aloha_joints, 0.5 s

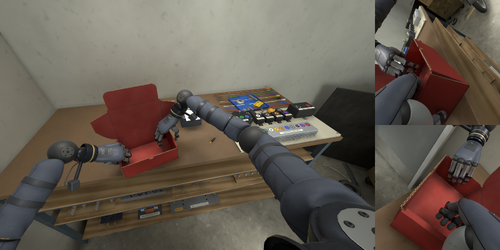R joints 65 26 -55 64 91 -85 -66, 604 -130 871, 0 -4 -100, -10 99 -4, 61, tips 15 12 124, 20 91 125, 4 84 126, -13 82 122, -27 85 109. L joints 43 30 -40 91 75 -69 -68, 581 89 851, 38 -11 -92, 12 99 -7, 3, tips 17 -39 122, 21 -58 124, 3 -56 123, -12 -56 122, -28 -59 109. Torso joints 651. Base. Head -22 40. Camera 131 -33 1372, 71 -29 -64, -38 -93 0
[0.755, 0.522, -0.700, 1.585, 1.311, -1.206, -1.194, 0.03, 0.017, -0.039, 0.122, 0.021, -0.058, 0.124, 0.003, -0.056, 0.123, -0.012, -0.056, 0.122, -0.028, -0.059, 0.109, 1.130, 0.457, -0.968, 1.122, 1.592, -1.480, -1.153, 0.63, 0.015, 0.012, 0.124, 0.020, 0.091, 0.125, 0.004, 0.084, 0.126, -0.013, 0.082, 0.122, -0.027, 0.085, 0.109, 0.651, 0.000, 0.000, 0.000, -0.385, 0.698]

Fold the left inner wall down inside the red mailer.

[0.808, 0.449, -0.727, 1.490, 1.324, -1.225, -1.255, 0.00, 0.020, -0.063, 0.111, 0.020, -0.042, 0.118, 0.005, -0.045, 0.118, -0.012, -0.049, 0.119, -0.028, -0.057, 0.109, 1.168, 0.612, -0.915, 1.330, 1.605, -1.462, -0.839, 0.59, 0.015, 0.011, 0.124, 0.021, 0.082, 0.125, 0.004, 0.083, 0.125, -0.013, 0.083, 0.122, -0.027, 0.085, 0.109, 0.652, 0.000, 0.000, 0.001, -0.385, 0.698]
